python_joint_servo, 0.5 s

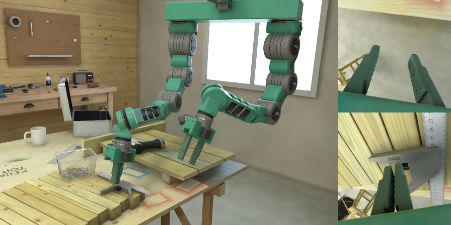R joints -3 5 30 59 25 -91 -49, 589 -210 73, 31 -1 -95, -94 18 -30, 4. L joints -20 -12 43 81 33 -100 116, 522 41 195, 43 -19 -88, -80 36 -47, 50. Torso joints 426. Base. Camera 1405 429 571, -87 -45 -21, -47 88 3
right.servo_j([-0.056, 0.088, 0.519, 1.031, 0.440, -1.581, -0.861])
right.gripper.move(0.004)
left.servo_j([-0.341, -0.217, 0.742, 1.411, 0.574, -1.739, 2.025])
left.gripper.move(0.050)
torso.move(0.426)
base.move(0.000, 0.000, 0.000)

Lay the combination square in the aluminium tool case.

right.servo_j([-0.038, 0.279, 0.470, 0.851, 0.515, -1.763, -1.192])
right.gripper.move(0.032)
left.servo_j([-0.340, -0.218, 0.742, 1.411, 0.575, -1.739, 2.025])
